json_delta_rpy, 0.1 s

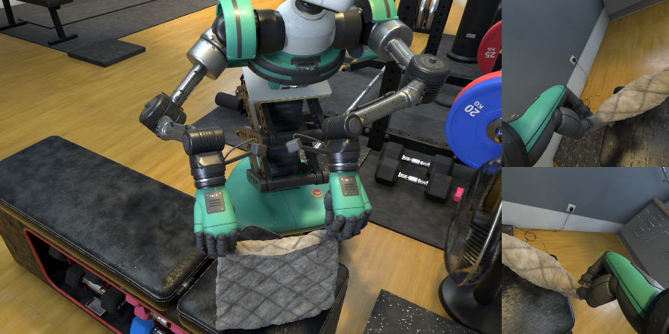R 669 -326 690, -1 6 -100, 100 -3 -1, 0, tips 16 31 124, 21 45 124, 4 42 123, -12 47 121, -28 49 109. L 675 -109 690, -3 -8 -100, -100 3 2, 0, tips 16 -33 124, 21 -47 125, 4 -45 124, -13 -47 122, -28 -49 109. Camera 1169 -402 1268, -78 19 -59, 23 97 1

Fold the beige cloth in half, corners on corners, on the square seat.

{"right": {"position": {"x": -13.2, "y": 0.4, "z": -5.8}}, "left": {"position": {"x": -13.2, "y": 0.5, "z": -5.7}}}
